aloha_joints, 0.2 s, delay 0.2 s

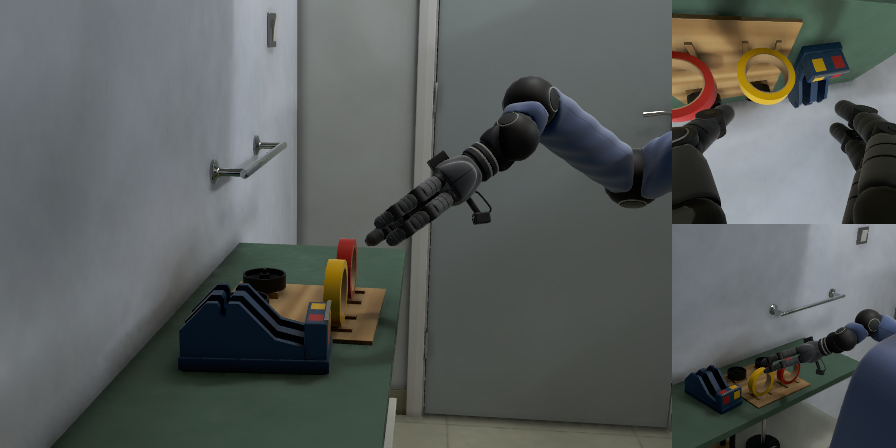R joints 47 51 -43 132 -57 -36 32, 738 -95 937, 67 52 -54, -40 86 33, 120, tips 0 -72 177, 15 71 179, -15 71 179. Torso joints 590. Base. Camera 411 1140 1236, 30 -93 -22, -95 -31 1
[0.829, 0.888, -0.758, 2.308, -0.997, -0.629, 0.563, 0.79, 0.000, -0.072, 0.177, 0.015, 0.071, 0.179, -0.015, 0.071, 0.179, 0.590, 0.000, 0.000, 0.000]

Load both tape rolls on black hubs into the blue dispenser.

[0.836, 0.854, -0.773, 2.241, -1.055, -0.635, 0.839, 0.79, 0.000, -0.072, 0.177, 0.015, 0.071, 0.178, -0.015, 0.071, 0.178, 0.590, 0.000, 0.000, 0.000]
